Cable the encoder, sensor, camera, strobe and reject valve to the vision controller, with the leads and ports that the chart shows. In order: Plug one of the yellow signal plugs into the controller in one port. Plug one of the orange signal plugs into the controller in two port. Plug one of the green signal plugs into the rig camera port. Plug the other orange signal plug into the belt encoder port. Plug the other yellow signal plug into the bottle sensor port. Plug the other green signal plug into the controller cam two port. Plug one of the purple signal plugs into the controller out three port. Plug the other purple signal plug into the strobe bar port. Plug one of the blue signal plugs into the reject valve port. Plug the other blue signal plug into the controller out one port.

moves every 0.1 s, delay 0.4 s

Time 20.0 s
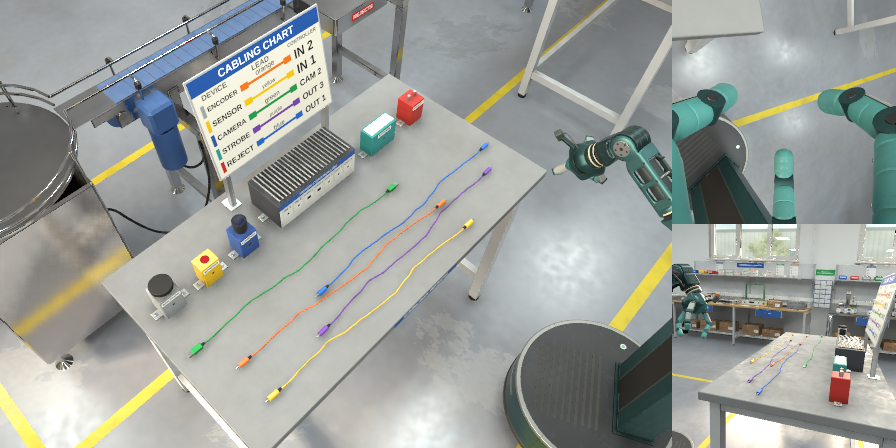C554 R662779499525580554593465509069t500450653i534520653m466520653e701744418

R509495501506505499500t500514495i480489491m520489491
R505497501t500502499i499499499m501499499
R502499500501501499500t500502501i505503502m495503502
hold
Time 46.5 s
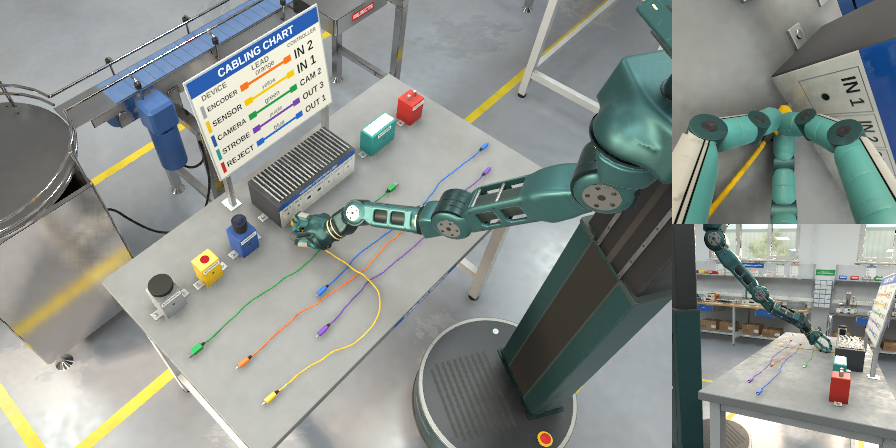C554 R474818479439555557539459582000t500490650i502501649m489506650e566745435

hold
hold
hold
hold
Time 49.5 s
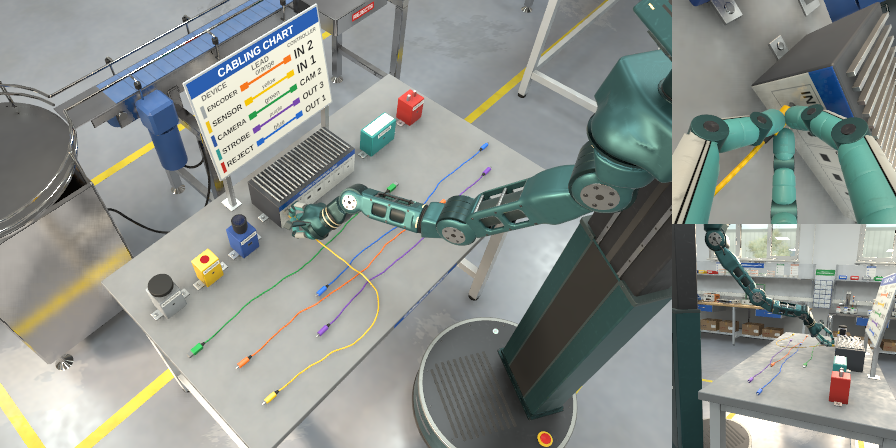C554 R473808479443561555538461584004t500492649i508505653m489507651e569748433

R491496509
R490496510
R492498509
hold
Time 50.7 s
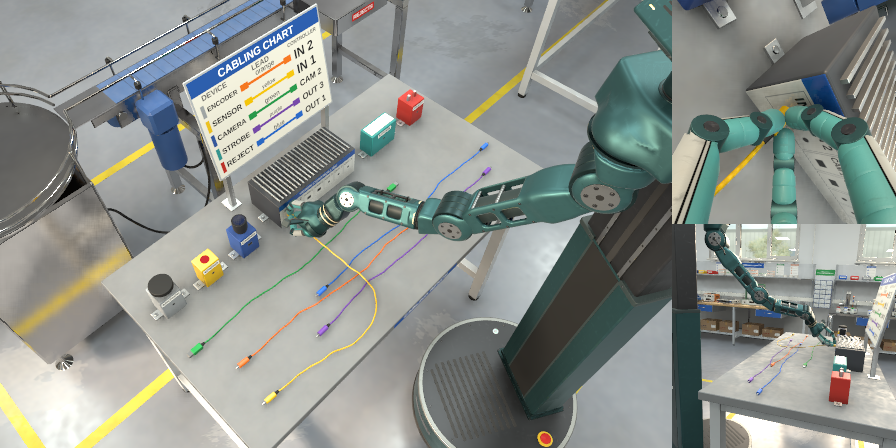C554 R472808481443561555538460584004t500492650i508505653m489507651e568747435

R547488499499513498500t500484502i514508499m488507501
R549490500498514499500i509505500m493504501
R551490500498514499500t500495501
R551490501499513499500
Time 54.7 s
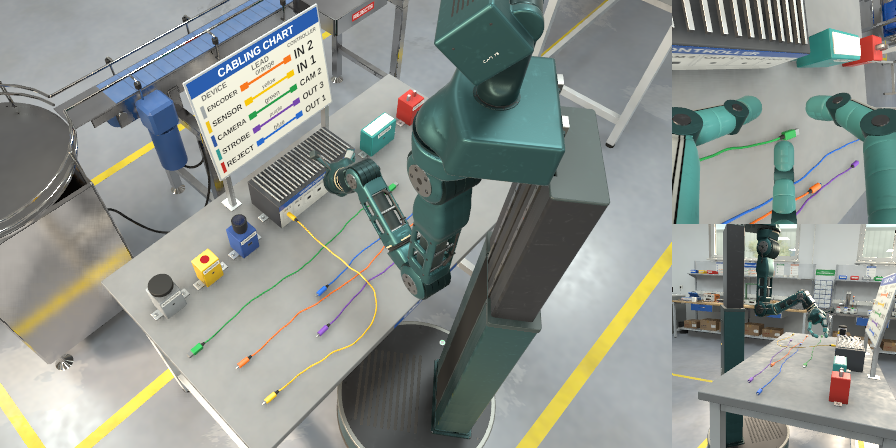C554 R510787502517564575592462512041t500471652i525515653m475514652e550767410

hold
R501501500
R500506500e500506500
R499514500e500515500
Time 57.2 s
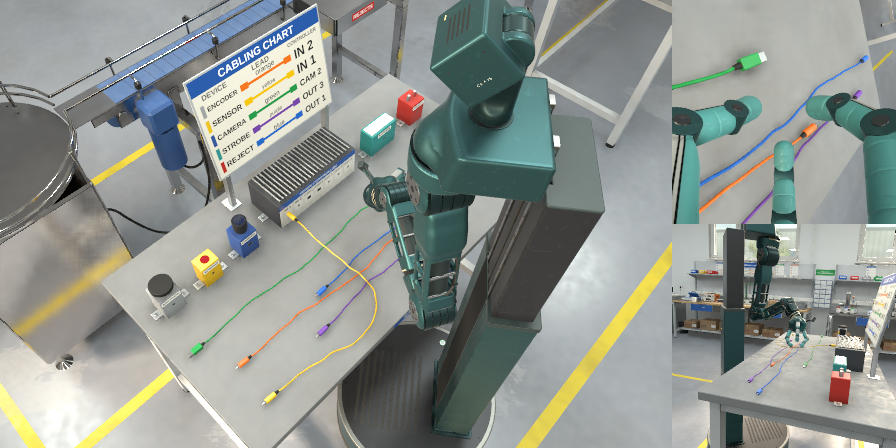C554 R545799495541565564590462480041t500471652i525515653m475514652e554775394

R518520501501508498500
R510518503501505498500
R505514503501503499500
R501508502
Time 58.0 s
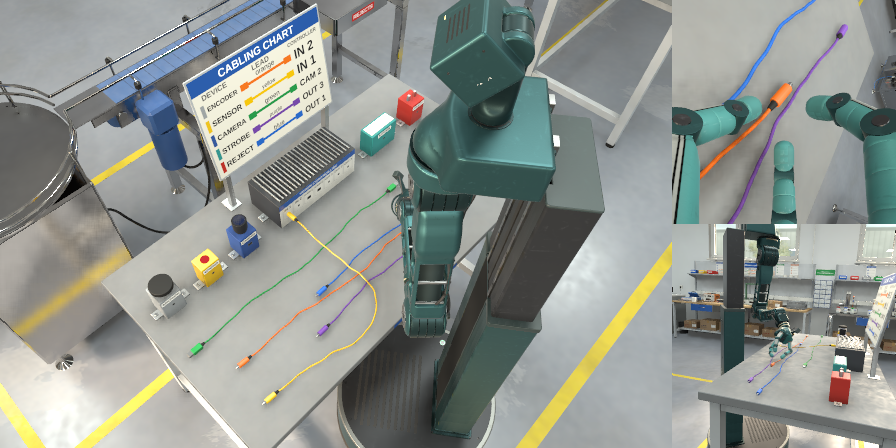C554 R568811492560560553580460455041t500471652i525515653m475514652e548773388

R511501509t500510500
R513501512500500499500t500505500m504497500
R513502512t500505500i495497500m505497500
R511506510501499500500t500503500
R508511507t500504499i495497498m505497498
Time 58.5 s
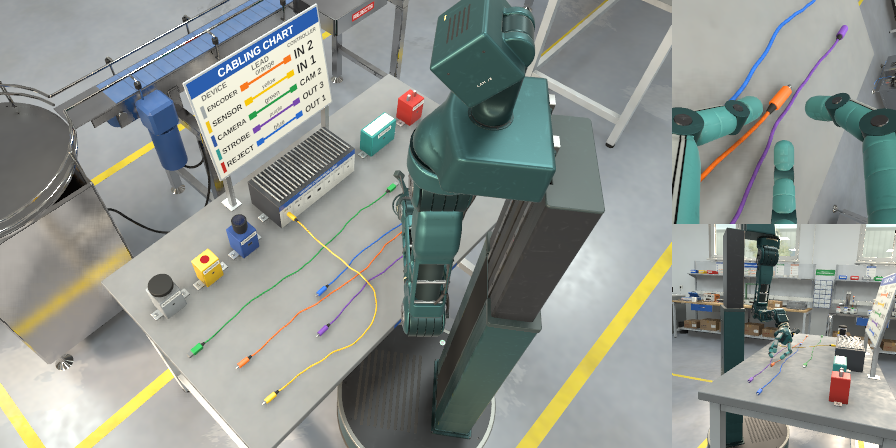C554 R569812494560560553580460455038t500473652i524514653m476514653e548774389

R504512503t500513495i484491492m515491492
R501511500t500502499i496498498m504498498
R499507499t500507497i491495496m509495496
Rt500493503i508504504m493504504
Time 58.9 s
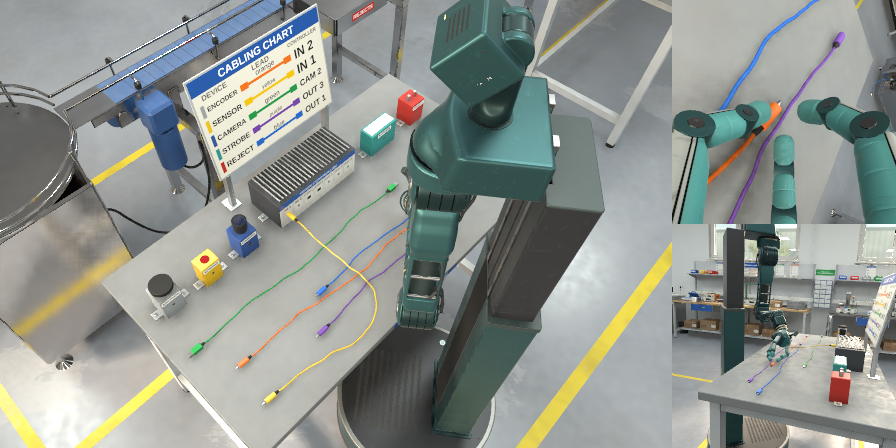C554 R575814498560560554580460456025t500480652i518511653m482511653e546775394

Rt500493503m493504504
R500500500t500492504m492505505
Rt500500501i500500501m498501502
R500502500t500505500i497498501m503499501
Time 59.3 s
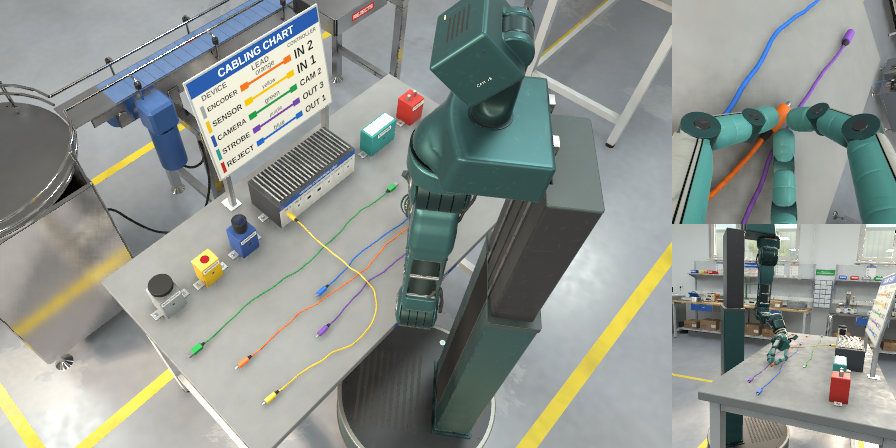C554 R575817499560559554580460455007t500487650i509505648m490506649e545775394

R500504500t500507499m504498500
R500504500t500506499i496498500m504498500
R500505501t500501500i495497500m499500500
R500505501t500499500
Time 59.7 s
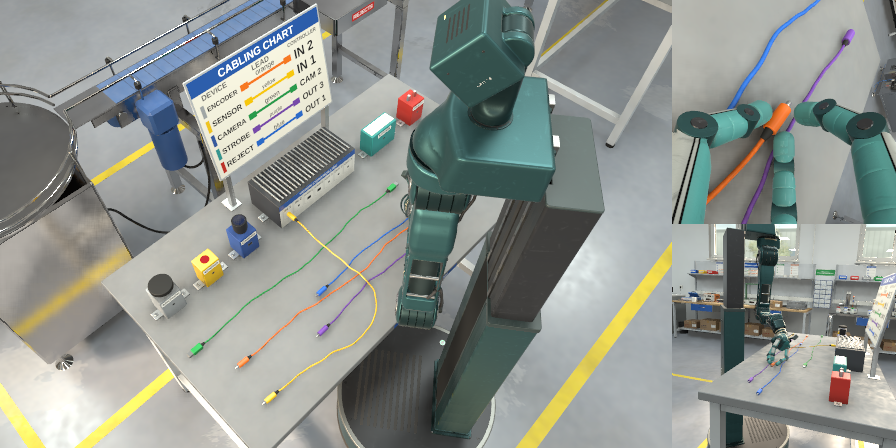C554 R575817499560559554580460456020t500481653i515509652m485509652e545775394

Ri496497500
R500506500i495497500
Ri495497500
Ri495497500
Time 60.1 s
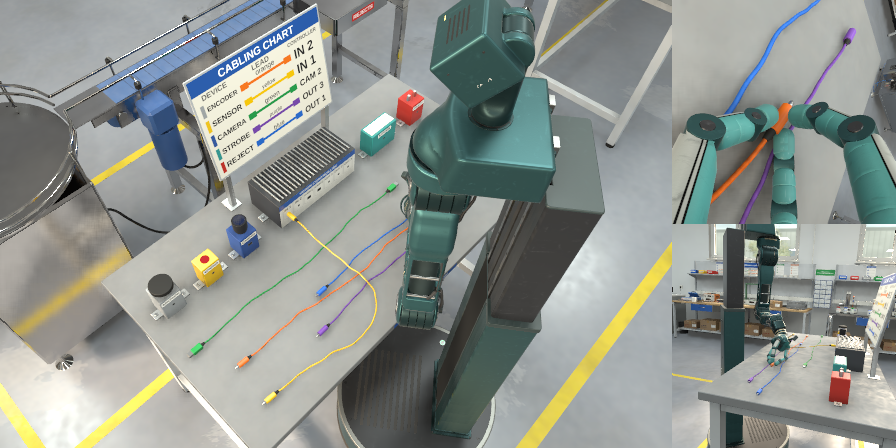C554 R575818499560559554580460455011t500486652i511506653m487507652e545775394

Ri495497500
Rt500505498i491495494m506496497
Rt500517491i478487482m520488487
Rt500516492i479488483m519489488
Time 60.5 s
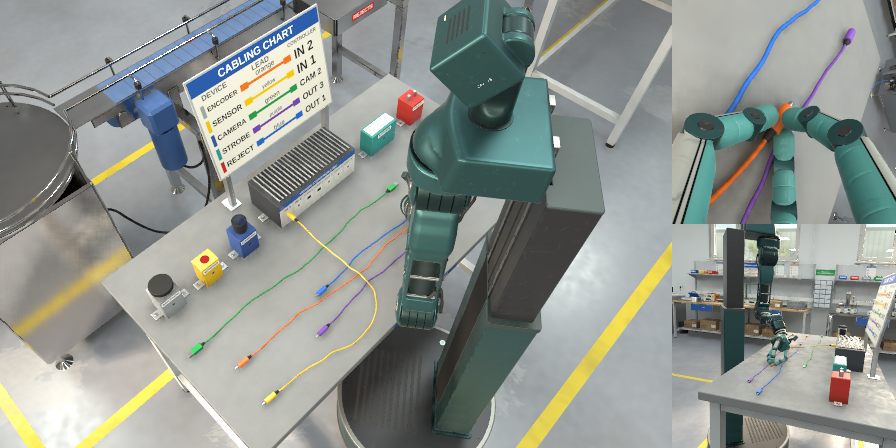C554 R575818499560559554580460455007t500485652i506503653m487507652e545775394

Rt500513494i482490487m515491491
Rt500513494i482490487m516491491
Rt500513493i481489486m517490490
Rt500514492i480489485m518490489
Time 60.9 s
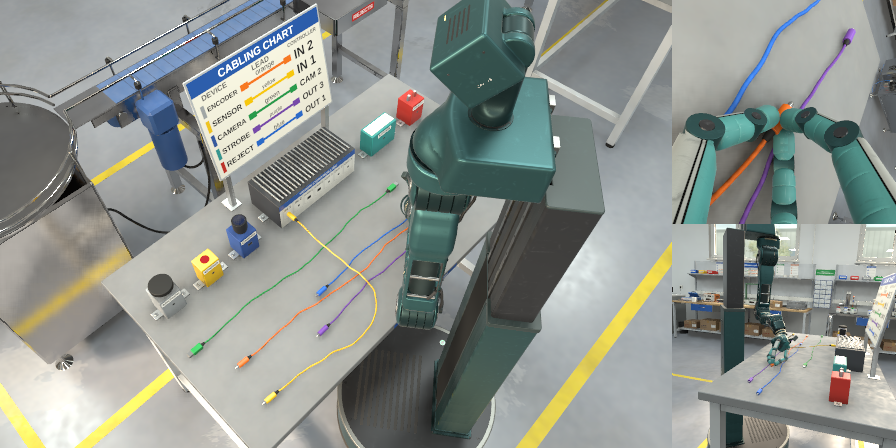C554 R575818499560559554580460455005t500486652i505503653m488507651e545775394

Rt500515492i479488484m519489488
Rt500516491i478487483m520489487
hold
Rt500517490i477486481m521488485
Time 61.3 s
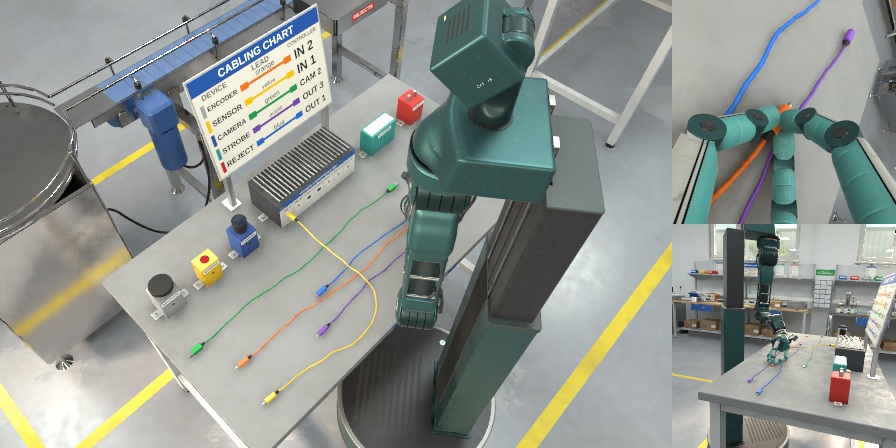C554 R575818499560558555580460455003t500487652i504502652m489506651e545775394

Rt500518490i476486480m522487485
Rt500519489i475485479m523487484
Ri474485478m524486483
Rt500520488i474485477m524486482
hold
Rt500518490i476486480m523487484
hold
Rt500518489i495497497m524486482
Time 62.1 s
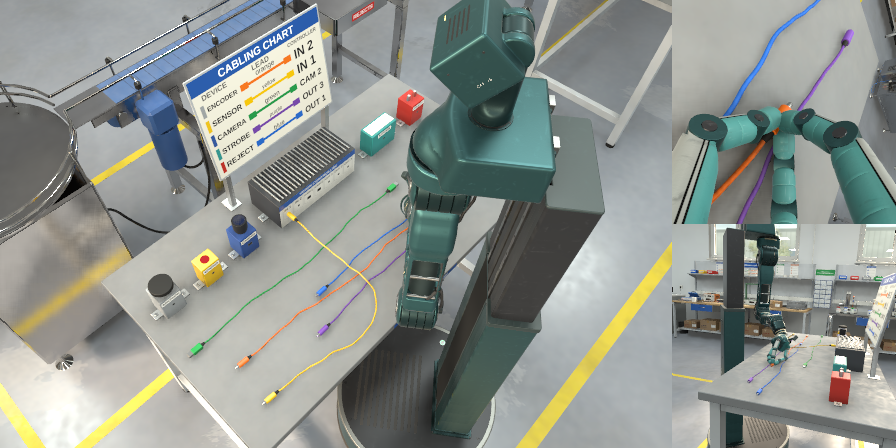C554 R575818499560558555580460455001t500489651i503502652m489506651e545775394

Ri510506505
Ri515509506
Ri507504504m524486483
Ri499500500
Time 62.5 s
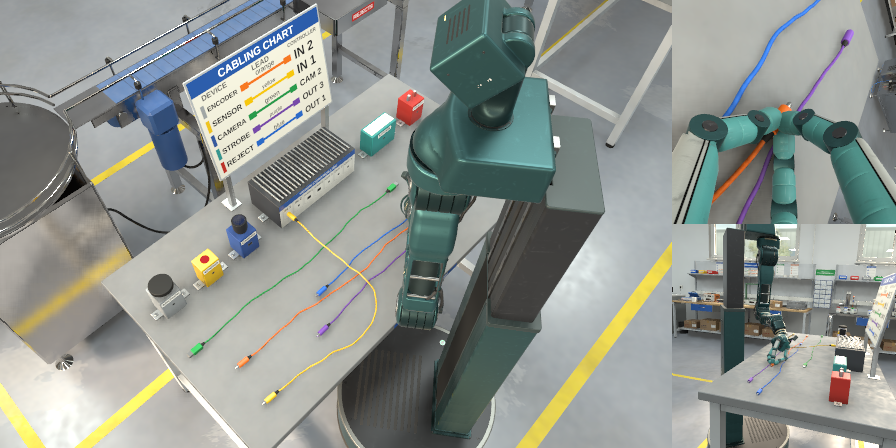C554 R575818499560558555580460455000t500489651i502501651m489506651e545775394

Rt500516491
hold
hold
hold
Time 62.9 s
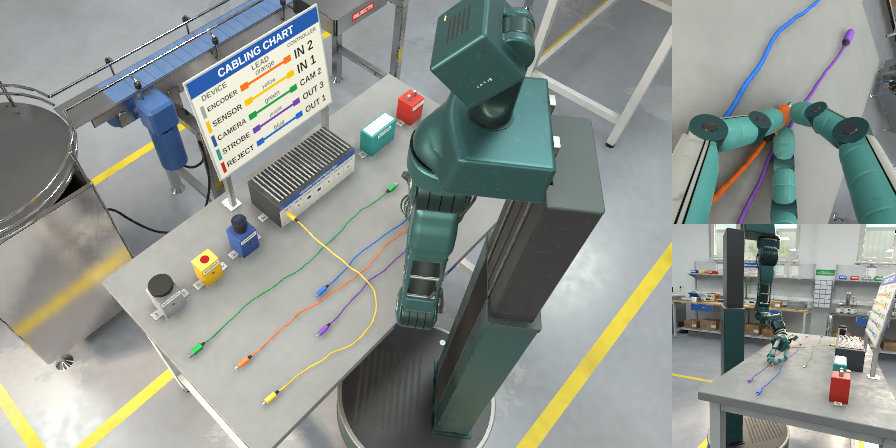C554 R575818499560558555580460455007t500491650i513507656m489506651e545775394

hold
R499502500498497501500
R498497501497494501500
R496489503498490502500
R493482505499486502500
R488480504499484501500
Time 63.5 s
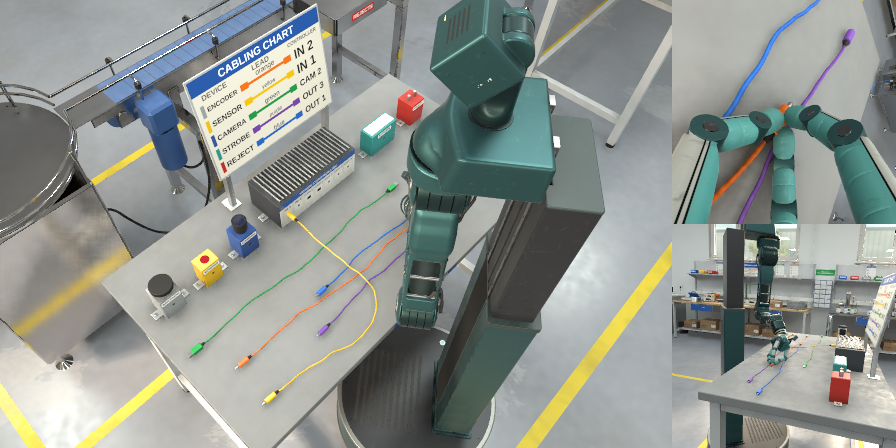C554 R575818499560558555580460455004t500491650i508505655m489506651e545775394

R482482501498482501500
R474487498498482501500
R469490497499482500500
R466492496499482500500
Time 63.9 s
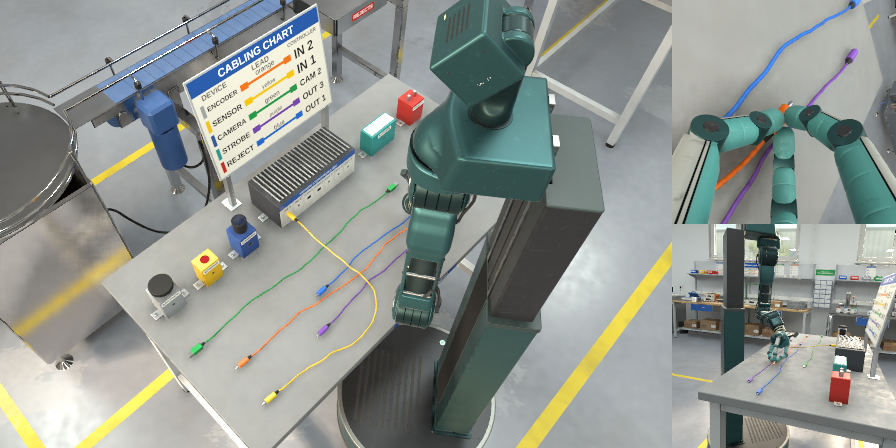C554 R573814500550562561586461469004t500491650i508505655m489506651e543775395

R465493495499482501500
R464493495499482501500
R464493495500482500500
R465493495500482500500
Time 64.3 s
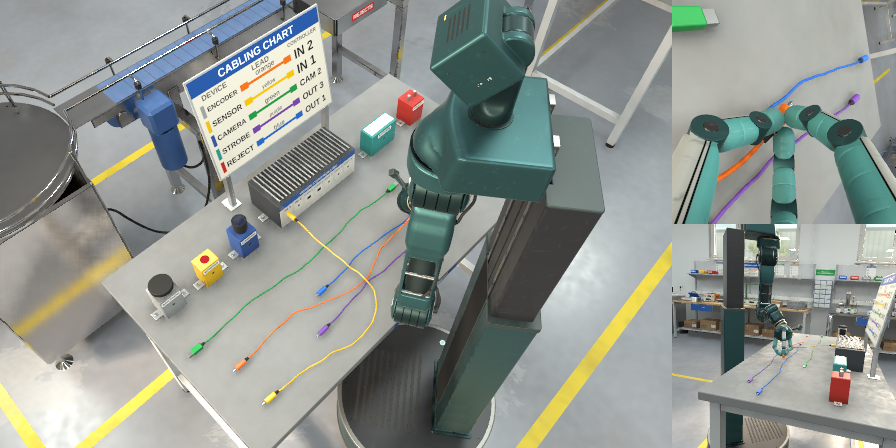C554 R564808500534563569592461491004t500491650i508505655m489506651e543775395

R464493495499481501500
R464493495499482501500
R464494494499482500500
R462495490499482500500
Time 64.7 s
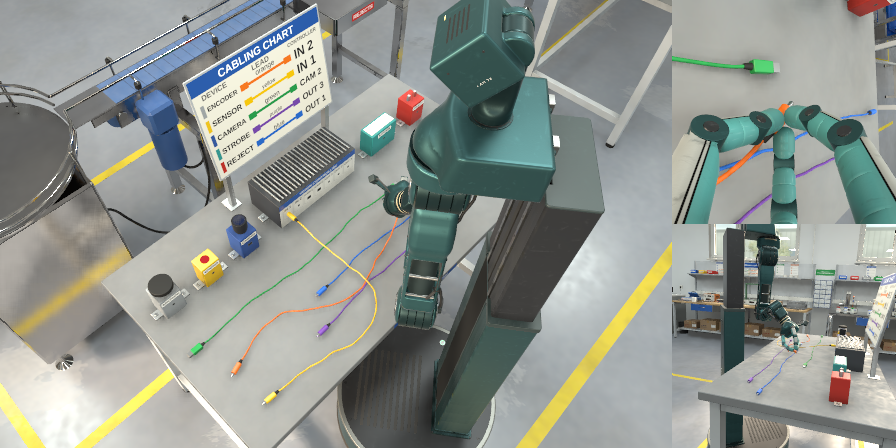C554 R545804498511564576590461519004t500491650i508505655m489506651e545775394

R460496486500482500500
R458499482501482501500
R457501478501481501500
R456501476501481501500
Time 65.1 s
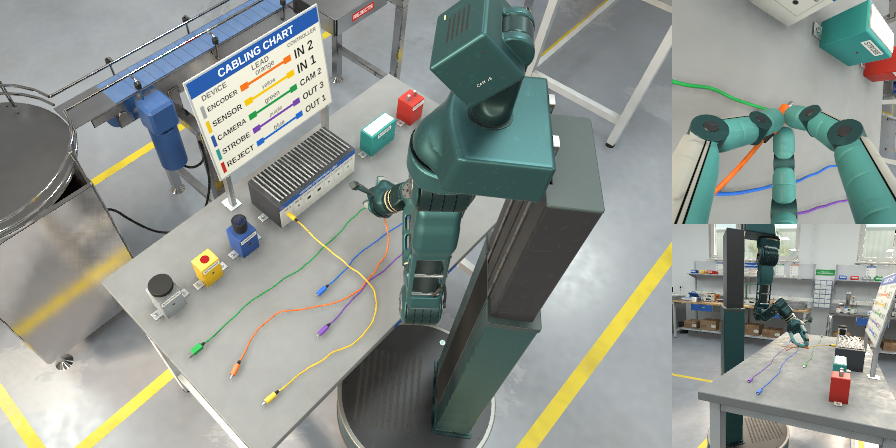C554 R529801496490565575581462544004t500491650i508505655m489506651e548776397

R456501477500482501500
R459504481500482501500
R463508487501483501500
R471514498501486502500
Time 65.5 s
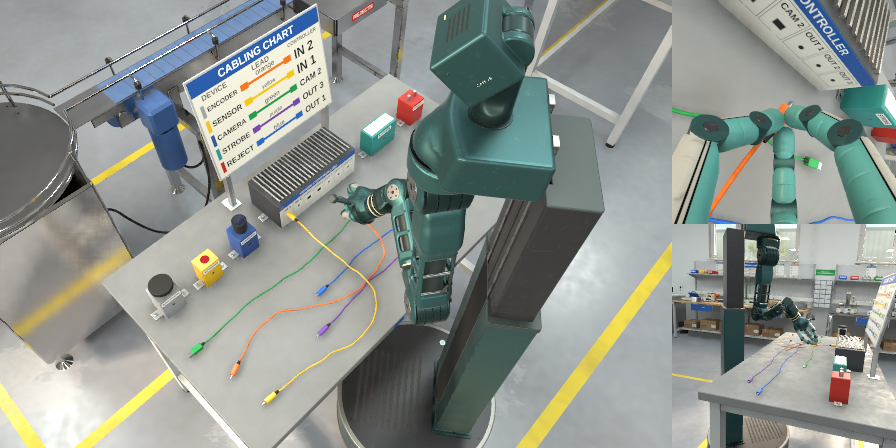C554 R509800488470564570566461564004t500491650i508505655m489506651e552775397

R480518508501490502500
R487513511501494501500
R490506510500497500500
R495502506500498500500
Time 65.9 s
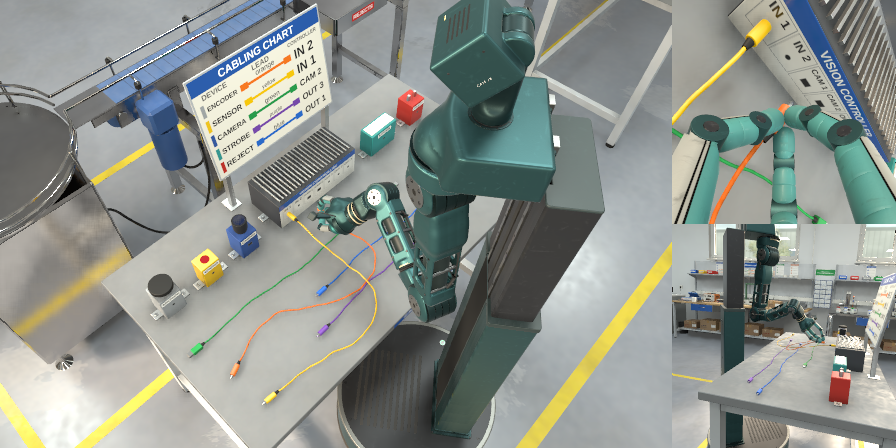C554 R493802480453563562549461578004t500491650i508505655m489506651e554776401

hold
R500500500
hold
hold
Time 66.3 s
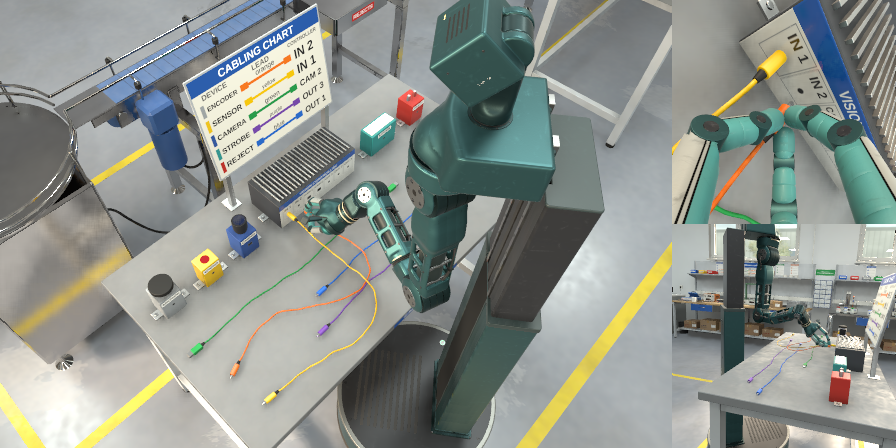C554 R483808483445562556539460583004t500491650i508505655m489506651e551777407

R499500502
R497500503500501501500
R496500503
R497500503
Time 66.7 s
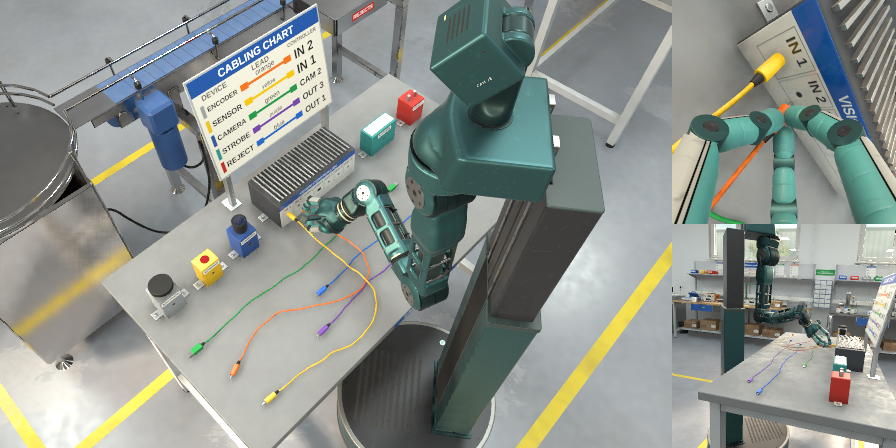C554 R483808483444561556539460583004t500491650i508505655m489506651e551777408

R497500504
R496500504501500500500
R496500503
R497500503
